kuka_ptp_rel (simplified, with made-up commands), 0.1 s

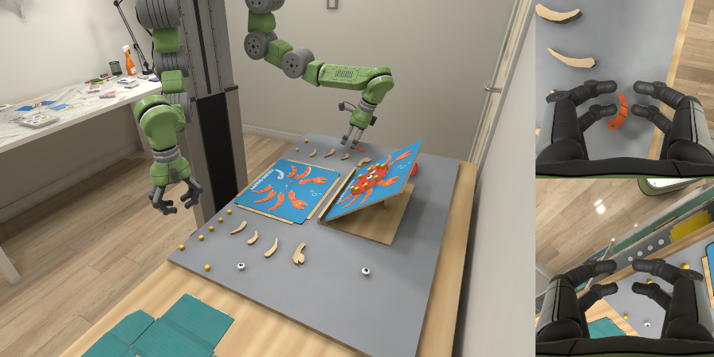R joints 30 -12 48 77 119 149 8, 419 -393 74, 0 0 -100, 16 99 0, 19, tips 18 -17 130, 18 17 130, -18 17 131, -18 -18 131. L joints 16 -11 69 32 129 142 48, 427 278 26, -30 -16 -94, -47 88 0, 19, tips 18 18 131, 18 -18 131, -18 -18 130, -18 17 130. Torso joints 752. Base. Camera 1124 -624 580, -68 51 -53, 63 78 -6

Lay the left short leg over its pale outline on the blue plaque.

L: PTP_REL {A1 0.03, A2 0.16, A3 -0.63, A4 0.21, A5 0.36, A6 -0.51, A7 0.33}
L: GRIP(19.3)
